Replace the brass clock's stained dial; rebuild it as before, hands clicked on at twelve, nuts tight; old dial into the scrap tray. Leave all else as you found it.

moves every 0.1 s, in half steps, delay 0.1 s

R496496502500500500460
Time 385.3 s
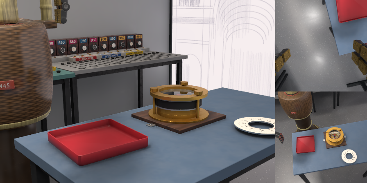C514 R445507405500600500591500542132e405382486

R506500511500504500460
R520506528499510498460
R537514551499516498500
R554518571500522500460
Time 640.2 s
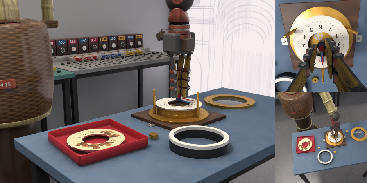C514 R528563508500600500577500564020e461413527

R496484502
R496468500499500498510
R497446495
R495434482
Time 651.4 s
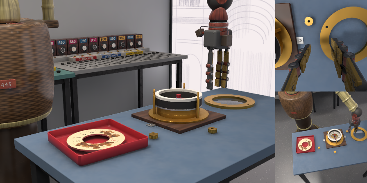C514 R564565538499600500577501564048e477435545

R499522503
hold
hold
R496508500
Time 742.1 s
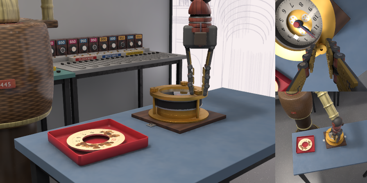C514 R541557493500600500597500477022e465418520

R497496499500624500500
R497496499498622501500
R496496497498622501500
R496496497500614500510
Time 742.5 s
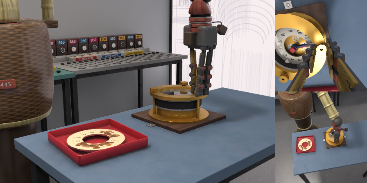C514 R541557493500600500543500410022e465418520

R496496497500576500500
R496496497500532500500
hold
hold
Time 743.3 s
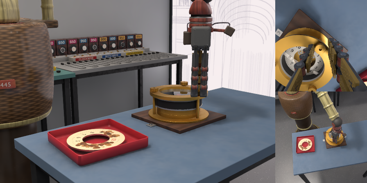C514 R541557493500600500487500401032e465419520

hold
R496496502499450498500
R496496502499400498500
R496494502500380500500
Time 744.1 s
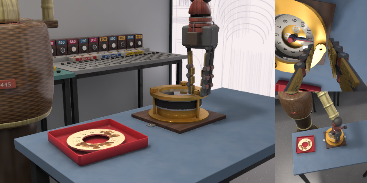C514 R541557493500600500578500438032e464418520

R496496502500378500500
R496496502500378500500
R497496499500378500500
R497496499500376500500
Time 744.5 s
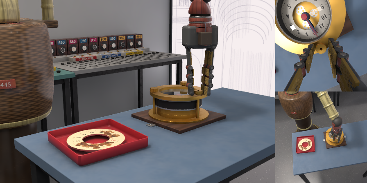C514 R541557493500600500594500533032e464418520

R496496502500376500500
R496496502500378500500
R496496502500378500500
R498496501499378498500
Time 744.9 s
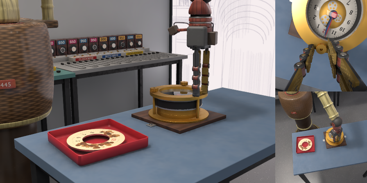C514 R541557493500600500543500590032e464418520

R498496501499378498500
R496494500500376500500
R496496500500376500500
R498496501500378500500
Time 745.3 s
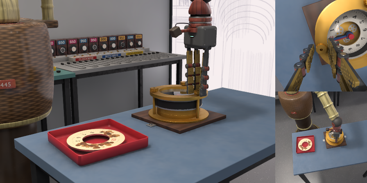C514 R541557493500600501446499584032e464418520

R498496501500378500500
R498494501499376498500
R496496502499376498500
R496496502500378500500
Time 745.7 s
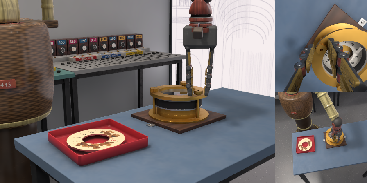C514 R541557493500600500401500510032e465419520

R496496502500378500482
R498496501499378498500
R496496502499386498500
R496496502500426500500
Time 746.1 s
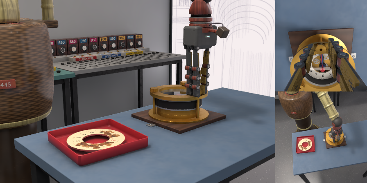C514 R541557493500600500430500429031e465418520

hold
R496496500500496500500
hold
hold
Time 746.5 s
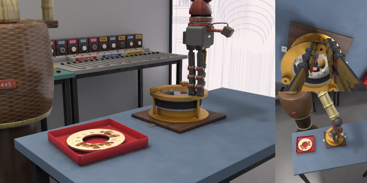C514 R541557493500600500447500415023e465418520

hold
R496496500500550500500
R496496500500600500500
R496496500500622500500
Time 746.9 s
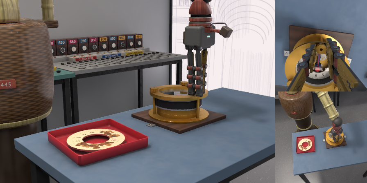C514 R541557493500600500436500423022e465418520

R496496500500624500500
R496496500500624500500
R496496500500622500500
R496496500500622500500
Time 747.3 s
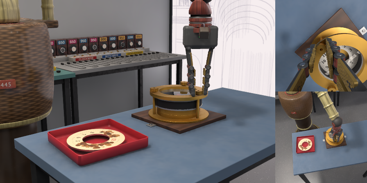C514 R541557493500600500400500501022e465418520

R496496500500624500500
R496496500500624500500
R496496502500622500500
R498496501500622500500
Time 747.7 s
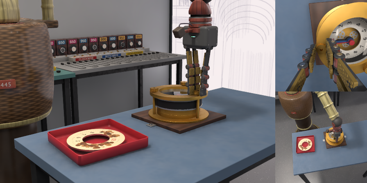C514 R541557493500600500448500585022e464418520

R498496501502622499500
R498496501502622499500
R497496499500622500500
R497496499500624500500
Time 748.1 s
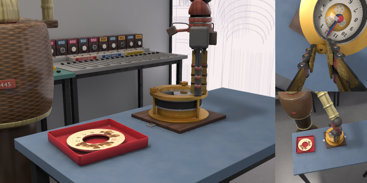C514 R541557493500600500534500594022e465419520

R497496499499624498500
R497496499499622498500
R497496499500622500500
R497496499500622500500
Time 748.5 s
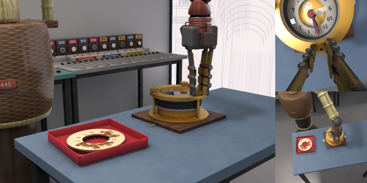C514 R541557493500600500590500543022e465418520

R497496499500622500500
R497496499500622500500
R497496499498622501500
R497496499498624501500
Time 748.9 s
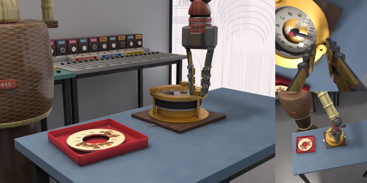C514 R541558493500600500590500456022e465419520

R497496499500624500500
R497496499500622500500
R497496499500614500510
R497496499500574500500
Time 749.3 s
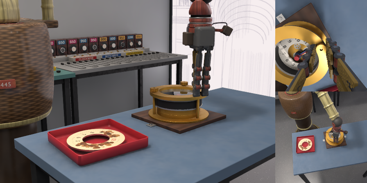C514 R541558493500600500511500401022e465419520

R497496499500532500500
hold
hold
hold
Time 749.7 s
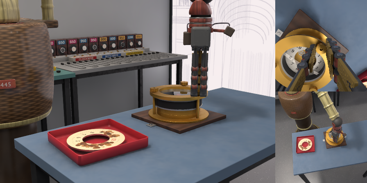C514 R541558493500600500487500401025e465419520

hold
hold
R496496502
hold
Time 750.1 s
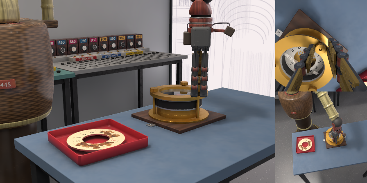C514 R541557493500600500487500401032e465419520

hold
hold
hold
hold
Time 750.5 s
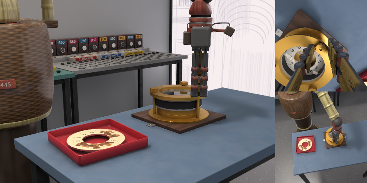C514 R541557493499600500487500401032e465419520

hold
hold
R496498500500452500500
R496498500499402498500
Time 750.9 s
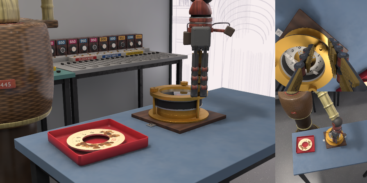C514 R541557493499600500491500400032e465419520

R495498503499380498500
R495498503500380500500
R496498500498380501500
R496498500498380501500
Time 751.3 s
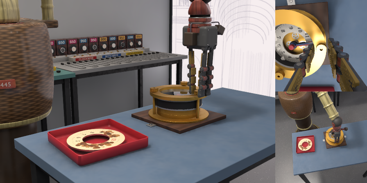C514 R541557493500600500569500428032e464418520

R496498500500378500500
R496498500500378500500
R495498498500380500500
R496498500500380500500
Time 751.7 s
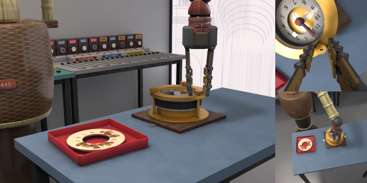C514 R541557493500600500600500508032e464418520

R498498501500380500500
R498498501500380500500
R498498501499380498500
R500498500499380498500
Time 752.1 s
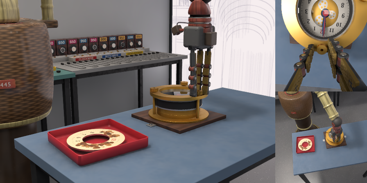C514 R540557493500600500558500582032e465419520

R500498500499378498500
R498498501500378500500
R498498501500380500500
R496498502500380500500
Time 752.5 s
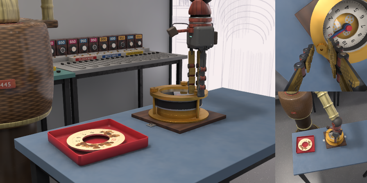C514 R541557493500600500473500596032e465419520

R495498503500380500500
R494498501500380500500
R495498498499378498500
R499498498499378498482
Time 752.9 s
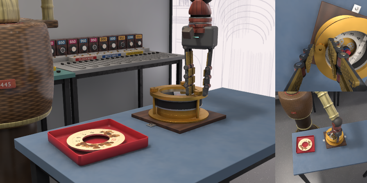C514 R540557493499600501409499541032e465419520

R498498501499380498500
R498498501500388500500
R498498501500428500500
R497498504500472500500
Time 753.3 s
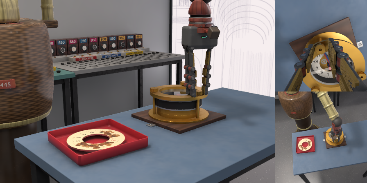C514 R540557493500600500405500468031e465419520

R495496503
hold
hold
hold
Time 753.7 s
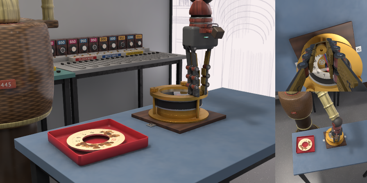C514 R541558493500600500410500456023e465418520

R492496502500550500500
R492496502500600500500
R494496501500622500500
R495496503500624500500
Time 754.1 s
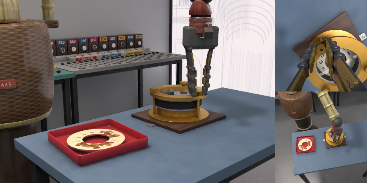C514 R541558493500600500400500499022e464418520

R495496503500624500500
R495496503502624499500
R495496503502622499500
R496496502500624500500
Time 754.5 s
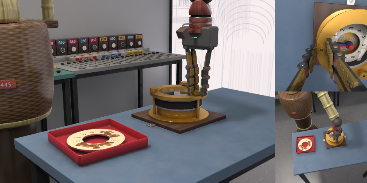C514 R541558493500600501435499576022e465419520

R496498502499624498500
R496498502499624498500
R496498502500622500500
R498498501502622499500
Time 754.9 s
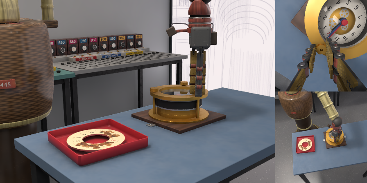C514 R541558493500600500519500598022e465418520

R498498501500622500500
R498498501499624498500
R497498499499624498500
R497498499500622500500
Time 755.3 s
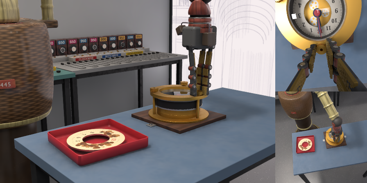C514 R541558493500600500588500548022e465419520

R497498499499622498500
R497498499499622498500
R496498497499622498500
R496498497500622500500
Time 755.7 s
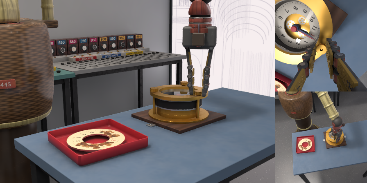C514 R541558493500600500596500474022e465419520

R496498497500622500500
R495498498499614498500
R495498498497574499500
R495498498498530501500
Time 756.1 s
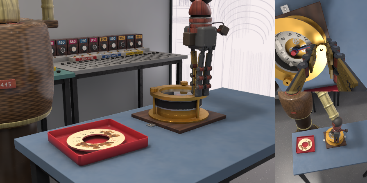C514 R541558493500600500537500407022e465419520

R495498498498508501500
R495498498500502500490
hold
hold
R495498498500502500512
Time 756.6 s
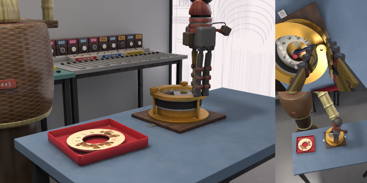C514 R541558493500600500531500405022e465419520

hold
hold
hold
hold
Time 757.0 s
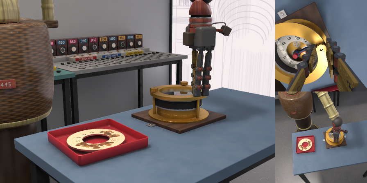C514 R541558493500600500531500405023e465419520

hold
hold
hold
R494494501
